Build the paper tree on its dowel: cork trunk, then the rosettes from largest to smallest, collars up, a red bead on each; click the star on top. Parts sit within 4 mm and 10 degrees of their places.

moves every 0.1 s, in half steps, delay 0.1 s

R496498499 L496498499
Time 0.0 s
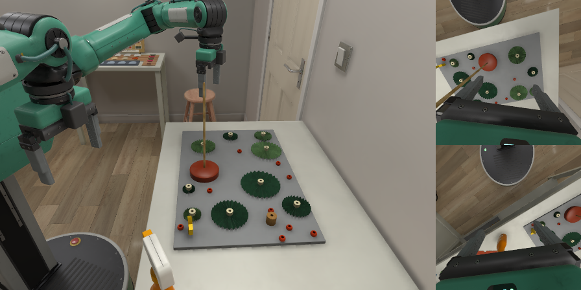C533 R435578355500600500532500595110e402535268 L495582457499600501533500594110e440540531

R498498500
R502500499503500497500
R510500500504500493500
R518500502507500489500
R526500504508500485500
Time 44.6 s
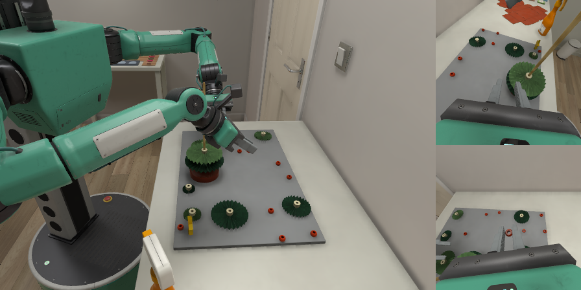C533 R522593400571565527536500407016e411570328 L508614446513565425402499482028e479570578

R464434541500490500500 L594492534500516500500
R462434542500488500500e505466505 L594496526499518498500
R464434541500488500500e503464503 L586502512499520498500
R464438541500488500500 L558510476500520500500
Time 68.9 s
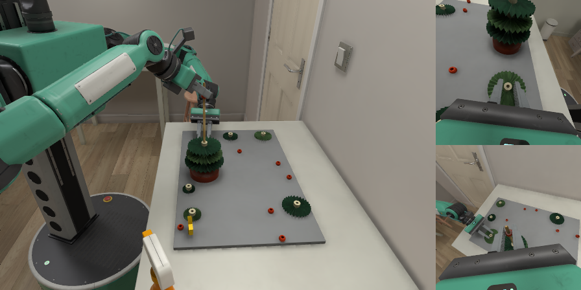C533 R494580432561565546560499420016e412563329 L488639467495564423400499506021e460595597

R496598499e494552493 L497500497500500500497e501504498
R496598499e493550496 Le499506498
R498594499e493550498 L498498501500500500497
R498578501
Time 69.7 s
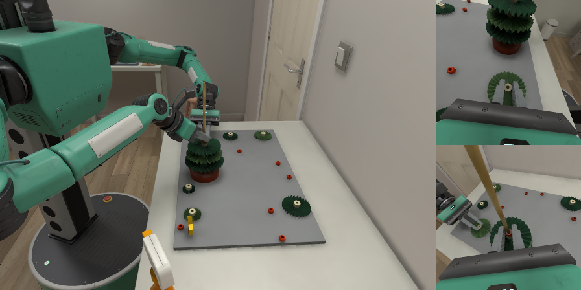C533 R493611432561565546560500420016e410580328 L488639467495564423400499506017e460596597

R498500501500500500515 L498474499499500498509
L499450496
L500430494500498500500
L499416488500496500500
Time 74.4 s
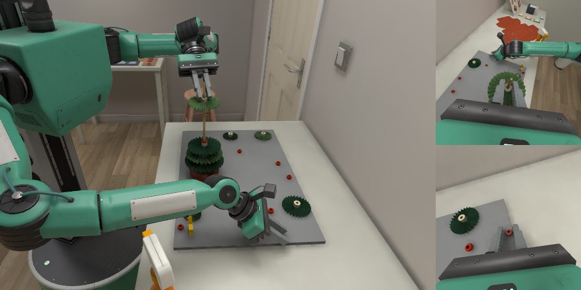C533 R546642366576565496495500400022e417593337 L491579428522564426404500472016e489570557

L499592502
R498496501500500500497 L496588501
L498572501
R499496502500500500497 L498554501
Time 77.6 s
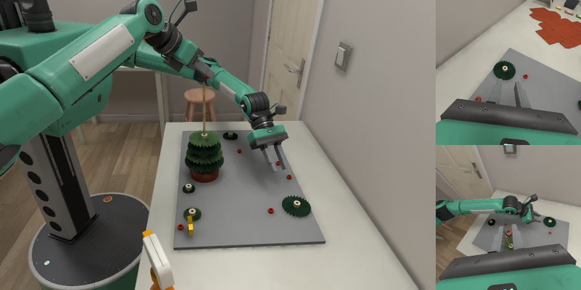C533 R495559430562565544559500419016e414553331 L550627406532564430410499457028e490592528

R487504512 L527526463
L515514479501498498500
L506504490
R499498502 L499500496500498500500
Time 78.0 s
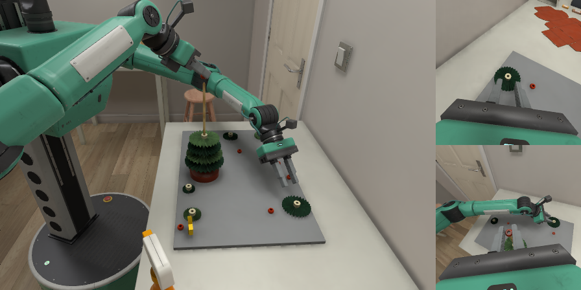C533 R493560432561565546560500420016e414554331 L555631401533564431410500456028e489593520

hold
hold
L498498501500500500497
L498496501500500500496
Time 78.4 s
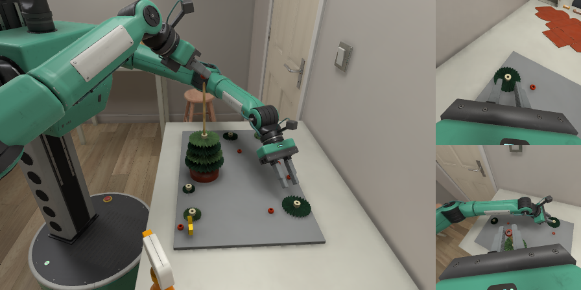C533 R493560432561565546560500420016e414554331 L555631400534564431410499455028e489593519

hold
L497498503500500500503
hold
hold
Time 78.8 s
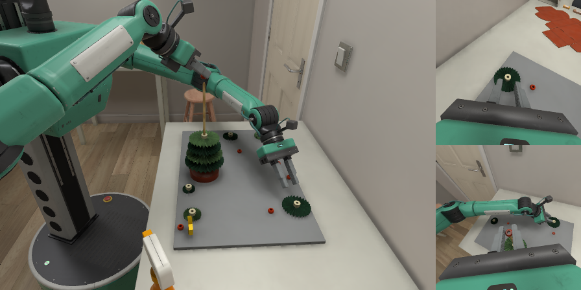C533 R493560432561565546560500420016e414554331 L555631400534564431410499455027e489593519

hold
L498496501
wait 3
R499506502 L501502496
R499514502 L504508491
R498518501 L507516479
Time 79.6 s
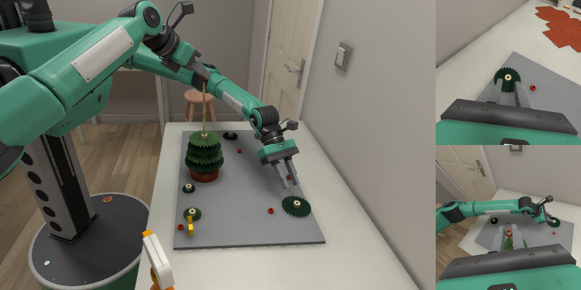C533 R493562432561565546560500420016e414555331 L555632399534564431410499455027e489593517

R498522501 L513522472
R498530501 L514526469
R498538501 L513526472499500498497
R499554502 L509520479499500498496
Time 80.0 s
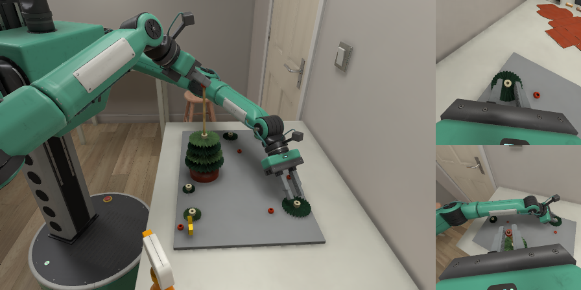C533 R493567432561565546560500420016e414557331 L559637393533564431410499456027e487595509

R499572502e496538495 L503510489
R499584502e494542493 L501504498
R497590503e494548491
R497590503
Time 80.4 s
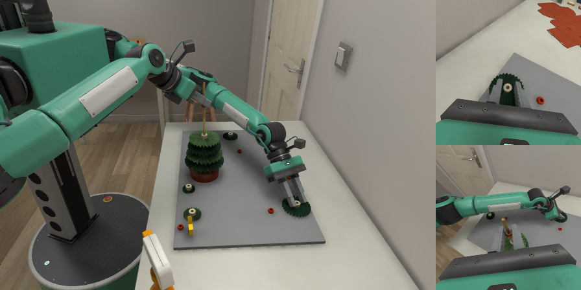C533 R493587432561565546560500420016e412567329 L560640391534564431410500456024e485596503

R498582501
R498566501 L497496503500500500497
R499550502
R499530502 L497496503500500500497
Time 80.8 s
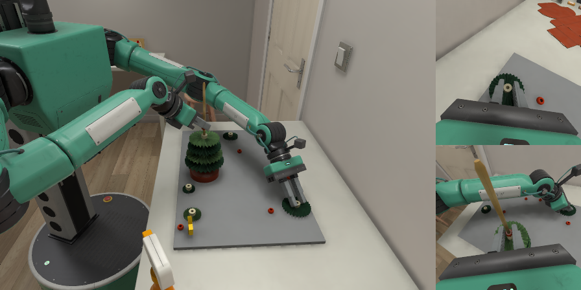C533 R493602432561565546560500420016e411576328 L560640390534564431410500456020e485596503

R499518502
L494488508
R499500502500500500515 L490478515
L483458528
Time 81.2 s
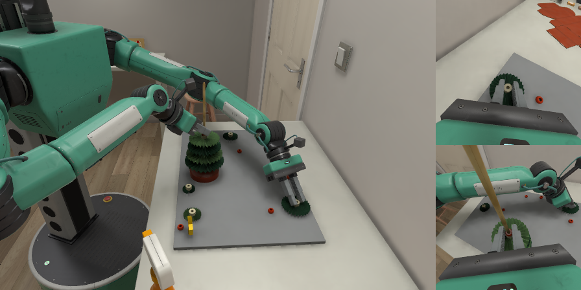C533 R493604432561565546560500420018e411578328 L559638391534564431410500456018e486596504

L473442537
R497498503 L464424537498502501500
R496498501 L455414533498504501500
R493490498 L449410526500504500500
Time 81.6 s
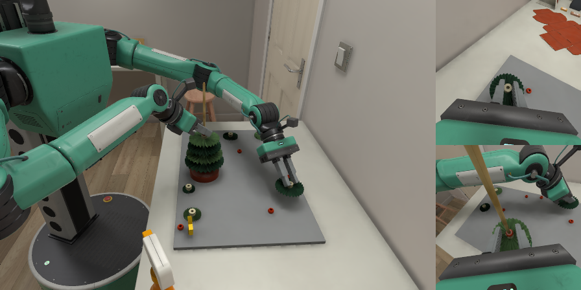C533 R493604432561565546560500420031e411578328 L552623399533564430410499457018e490589521

R488484493 L448410523500506500500
R471482477500502500500e472486481 L448408521500506500500
R456488460500504500500e450490468 L448408521501504502500
R452504438500510500500e431502461 L446406521501506502500
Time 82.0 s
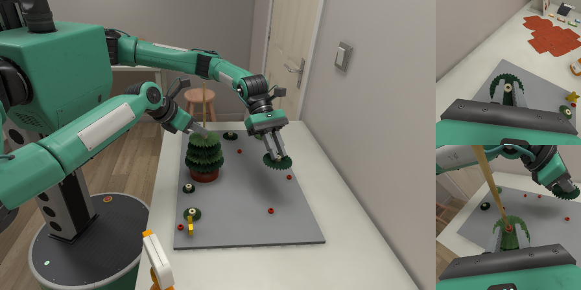C533 R489601428561565545559500420031e407576326 L542606404531564430409500459018e491583528

R457524425500516500497e420514460 L448410521500506500500
R467540418500520500500e420518466 L450410520500504500500
R474548420500522500500e424518471 L448410521500504500500
R478550419500522500500e425520477 L449410524500506500500
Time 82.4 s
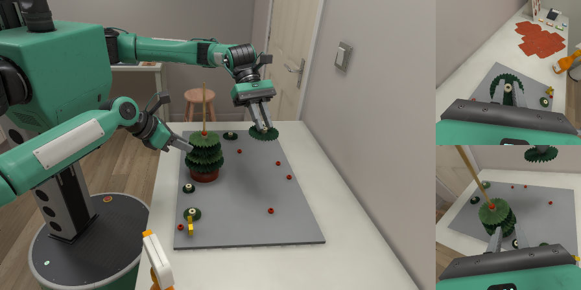C533 R480609409567564536547500412028e386579316 L529584409529564429407500463017e492571536

R478550421500522500500e428514480 L448410522500506500500
R476552420498524501500 L448408522501504502500
R476552420498524501500 L446412523501504502500
R478550419500524500500 L440420529500506500500
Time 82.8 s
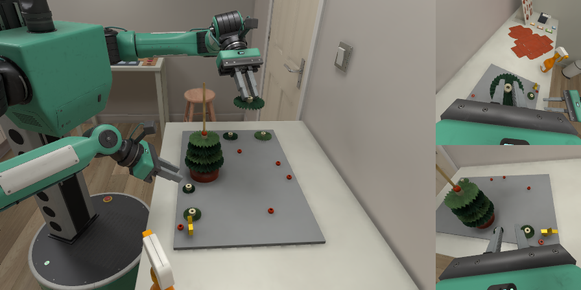C533 R476619393572565525533500406028e374581313 L520567413526565428406500465017e492564539

R478548421500524500500 L430436534500506500500e493466529
R480544429498520501500 L422460540500506500500e492478539
R482536441498518501500 L417484546500506500500e491490544
R487526460500512500500 L424504541
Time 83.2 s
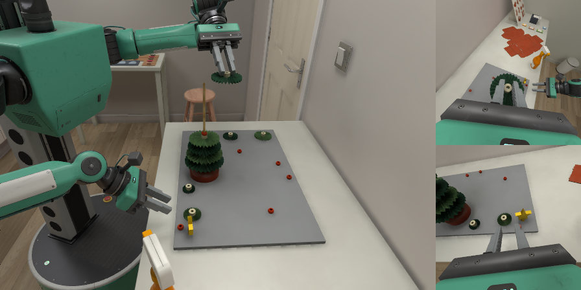C533 R471631375575565512516500401028e358583311 L502555422523564427405500470017e490556548

R494514477500508500500 L439512535500504500500
R497506490 L457514524
L471510516
L486504508
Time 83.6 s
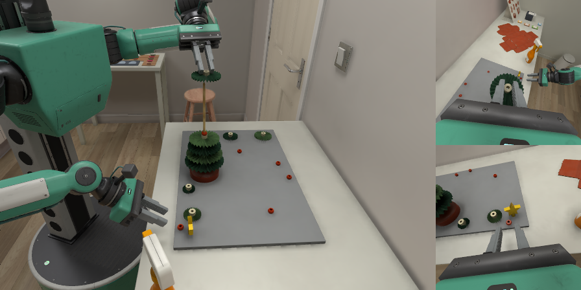C533 R471633372576565509512500401028e355583311 L492558427522564427404500471017e489557553

hold
L499498502501502502497
L499498502501502502509
L499498502500500500500
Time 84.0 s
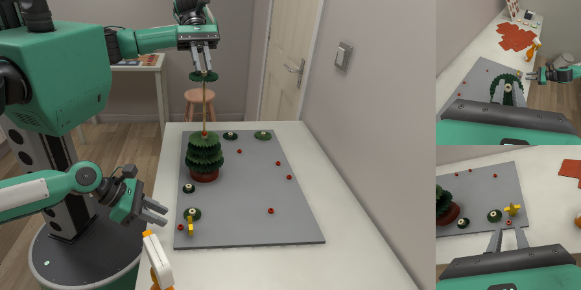C533 R471633372576565509512500401028e356583311 L491558428521565427404499472017e489557554

hold
hold
R502502501 L499506502
R511508503 L499516502
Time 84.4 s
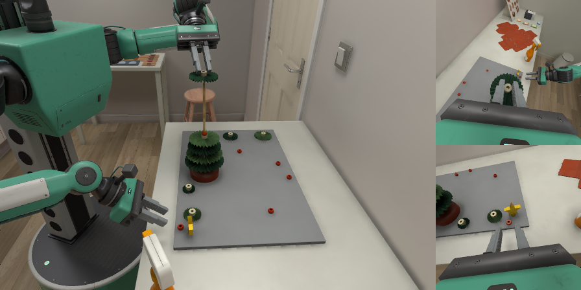C533 R471633372576565509512500401028e356583311 L491559428521565427404500472017e489557554

R522516504 L501522502
R530522504 L499526502
R535528507 L499538502
R533526506499500498497 L499552502
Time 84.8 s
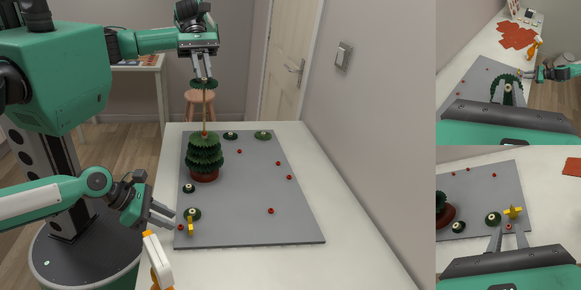C533 R477638373576565509512500401028e362587312 L491566428521565427404500472017e489561555

R522518504e526510505 L499572502
R511512503500500500497 L497590503
R505504503 L497598503498500501509
R501500502500500500497 L499596502e493552512
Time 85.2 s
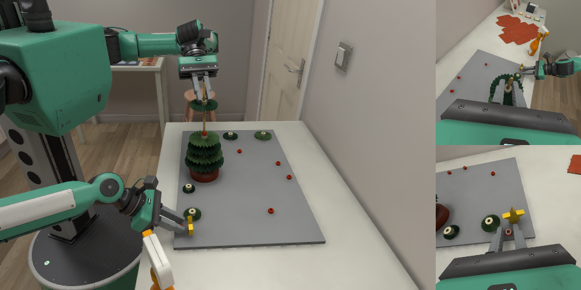C533 R481642373576564510512500401022e366589313 L491584428521564426404499472017e488572558

L499580502
R499498502500500500497 L497558503
R499498502 L497538503
L499520502
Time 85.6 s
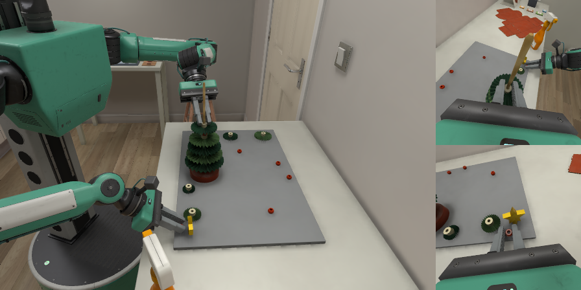C533 R481642373576565510512500401017e366589313 L491598428521564426404499472016e487580560

L498508501
R498496501 L498502501499500498515
R492490500
R484478500 L499498502
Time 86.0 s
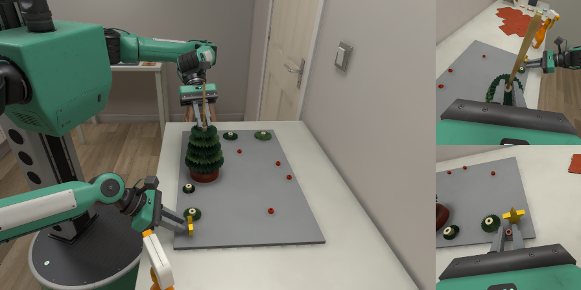C533 R481641373576565510512500401017e366589313 L491600428521564426404499472026e487581560

R474460503
R469442508500498500500 L499496502
R480424526500492500500 L496490507
R497414540498488501500 L494484516
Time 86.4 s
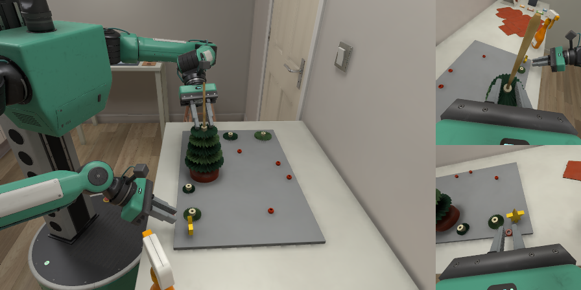C533 R475629375576564511515500401017e361584311 L491599428521564426404499472031e486580560

R508412552500486500500e537470500 L494482539500498500500
R515412556500486500500 L497486563
R516412558500486500500 L513500577500496500500e468494573
R516414558500484500500 L532518580501492502497e463496576
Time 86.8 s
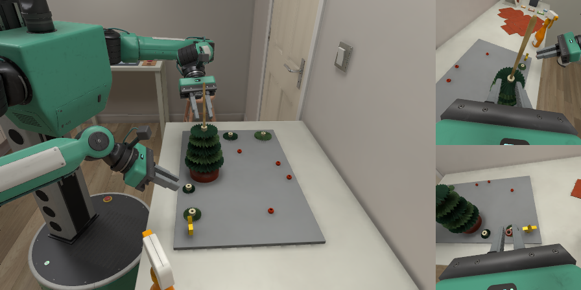C533 R478613385574565518524500403017e367579311 L491596438522564426404500471031e484579568

R517414555500484500500 L548532576500490500500
R519414553500486500500 L557540572500488500500
R517412553500486500500 L563540570500488500500
R517414553500486500500e558462515 L562538568500488500500
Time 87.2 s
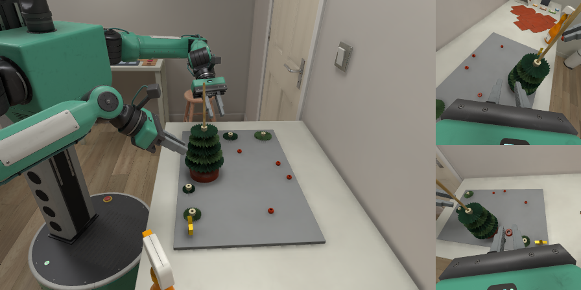C533 R482594397571565526534500406017e379573313 L502604454528564428407499463028e475580583

R515414556499486498500 L560540569500488500500
R515414556499486498500 L560540569502488499500
R517414553502484499500 L560540569502488499500e472498533
R517414553502484499500 L560540569500488500500
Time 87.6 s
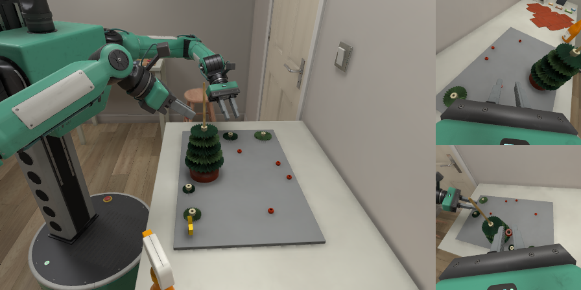C533 R486573410568565535546500411017e395562319 L518614470534564432411499454028e466582595

R519422561500484500500 L560540569500488500500
R521434569500484500500 L560540567500488500500
R521458571499486498500 L562538568499488498500
R520484565499486498500e552484538 L560538567499488498500
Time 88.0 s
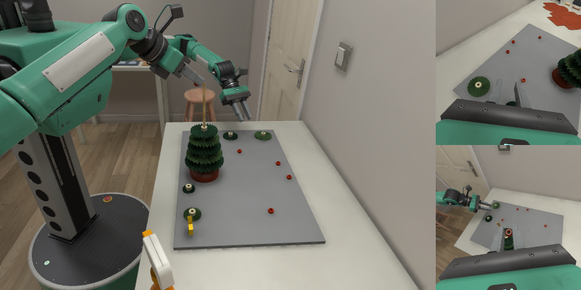C533 R491560425563565543556499417017e409555327 L532623485540564435415499447028e460583600

R515500546 L551534559500490500500
R507504527502496499500 L542528549502492499500
L530518533502494499500
R498500501 L516510521500496500500
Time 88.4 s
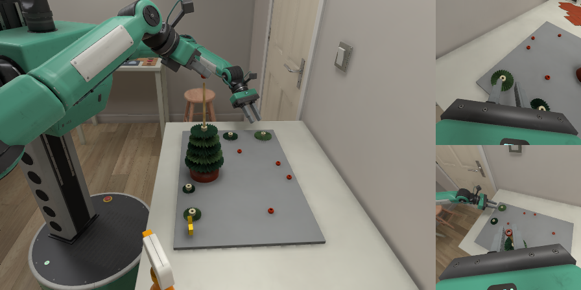C533 R494560432561565546560500420017e414554331 L541630495544564437419499442028e459583602

hold
hold
hold
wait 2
R495498497
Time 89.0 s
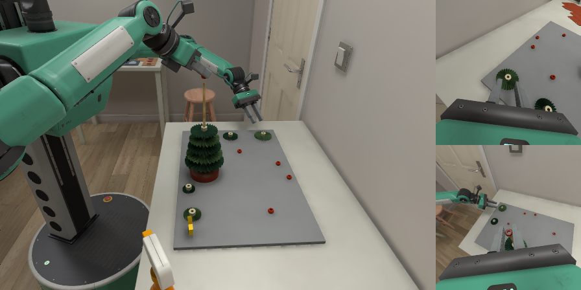C533 R494560432561565546560500420017e414554331 L543631497545564438419499441028e458584602

R495498495 L497496497
R496498495
hold
L498498499
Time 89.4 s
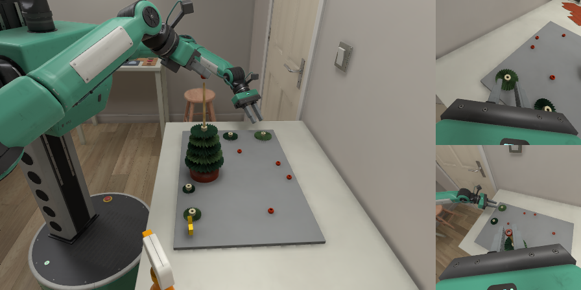C533 R493560431561565546560500420017e414555331 L543631497545564438419499441028e458584602

hold
L498498499500500500497
L498498499500500500496
hold
L498498499500500500503
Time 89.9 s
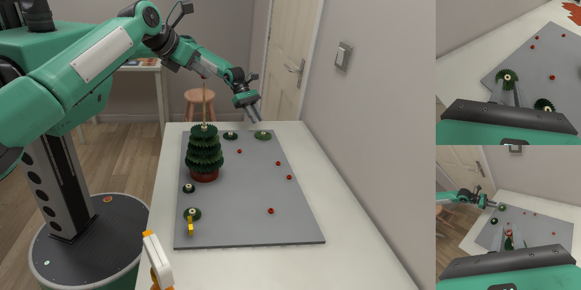C533 R493560431561565546560500420017e414555331 L543631497545564438419499441024e458584602

hold
hold
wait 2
R496506499 L501500496
R496514499 L506506490
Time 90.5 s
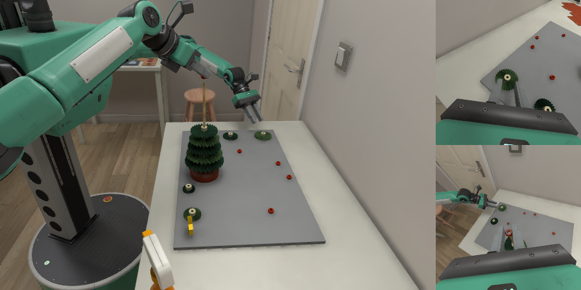C533 R493560431561565546560500420017e414555331 L543631497545564438419499441027e459584602

R498520499 L513516480e523506477
R498524499 L517524472
R498534499 L519526470
R498544499 L517526472502500499497
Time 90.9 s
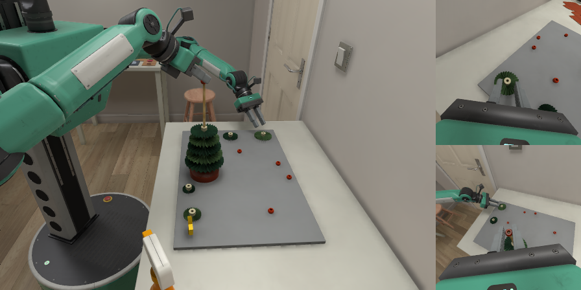C533 R493565432561565546560500420017e413557330 L546634493545564438419499441027e462585598

R498564499500498500497 L513518480501500498496
R498582499500498500496 L506512486
R498590499500500500509 L500504494500498500497
R498588499e493544496 Le505502495
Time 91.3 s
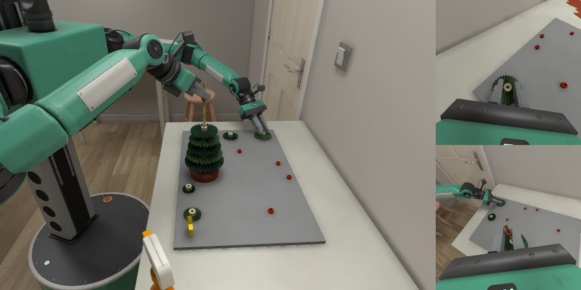C533 R493581432561565546561500420016e412568329 L549639488545564438419499441020e466588594

R496574499e493534496 L498498501500500500497
R496556499
R498534499
R498518499
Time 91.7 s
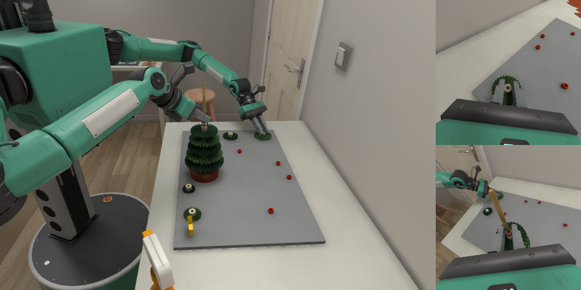C533 R493595431561565546560500420016e411573328 L549640488545564438420499441018e466588594

R498508501
R498500501500500500515 L498496499
R498498499 L498486499
L495472497
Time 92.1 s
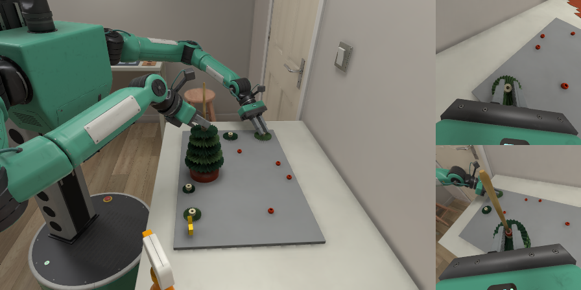C533 R493598432561565546560500420017e411575328 L549640488545564438420499441018e466588594

L492450494
R496496499 L486432485500502500500
R493490496 L473418470500506500500
R484482488 L460416459500508500500
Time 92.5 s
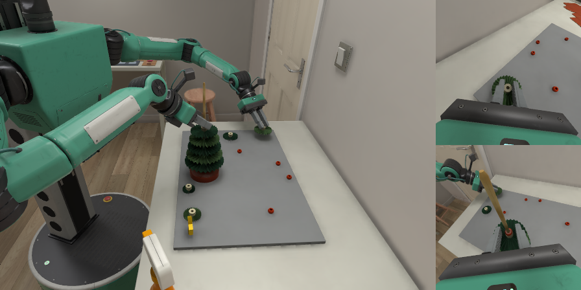C533 R493598431561565546560500420031e410575328 L548630487545564438419499441018e466585595

R467476472 L453416451500508500500
R459476457500502500500 L451420449500508500500e517476485
R476480449500504500500 L450418447500510500500e520472482
R502488446500504500497 L451418449500510500500
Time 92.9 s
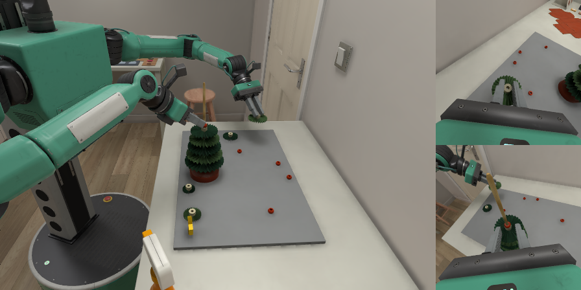C533 R487593424561565546560500420031e401572322 L537610476541564435415499447018e469579592

R533508439500506500500 L451422449500510500500
R555526437500510500500e491510496 L453422449500508500500
R566546438500512500500e501518502 L451420449500508500500
R566556445499510498500e508528508 L451420449500510500500
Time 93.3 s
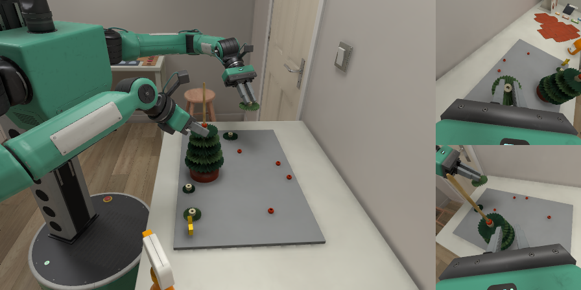C533 R496596411564565542555500416028e398574320 L527593465536564433412500452018e474573587

R565562449499510498500e513532511 L451420449500510500500
R565566451500512500500e518532514 L451420449500510500500
R565568455500512500500e521530515 L451422451500508500500
R565568455499510498500e523526516 L451420451498508501500
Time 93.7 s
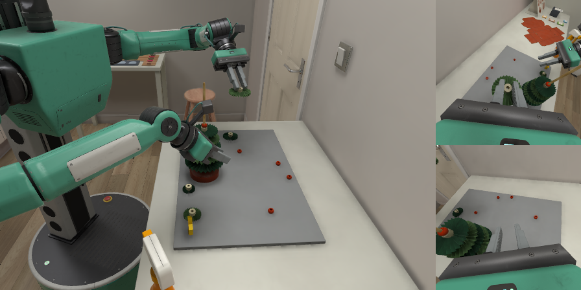C533 R509609401566565538549500413028e400579322 L518578455532565431409500458018e478568580

R566568453499510498500e526528520 L448420448498510501500
R565564455500510500500e530534525 L448426446500510500500
R557560459500510500500e530530525 L442442439500510500500
R549550466499510498500 L435460435500510500500
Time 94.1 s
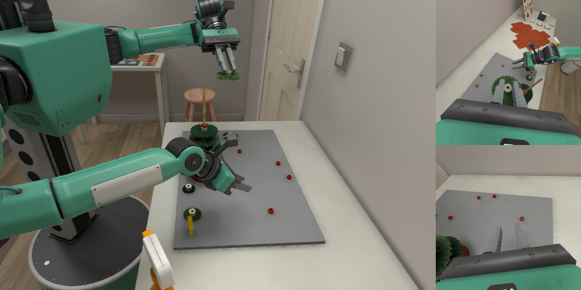C533 R525626390569565532542501409028e407587327 L506560442526565428406500465018e485557567

R535534476 L437482438499508498500
R521518486500504500500 L446498446499508498500
R507508496 L460508461
L475506478498504501500
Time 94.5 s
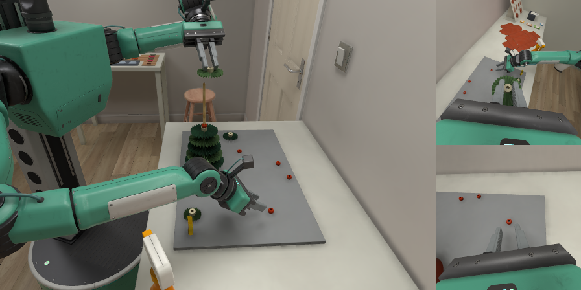C533 R532633385570565529538500408028e409589329 L494557431522565427404500471018e487555557

L487502491
hold
hold
hold
hold
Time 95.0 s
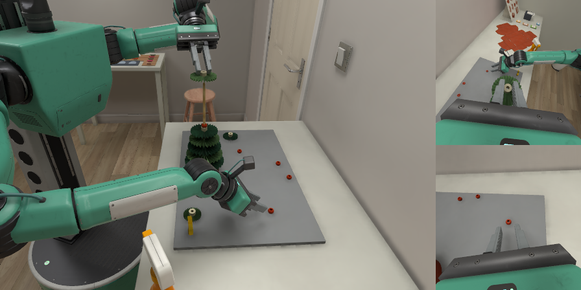C533 R532633385570565529538501407028e409590330 L491558427521564426404500472018e488555555

R501496502 L499500504
R501496504
hold
hold
hold
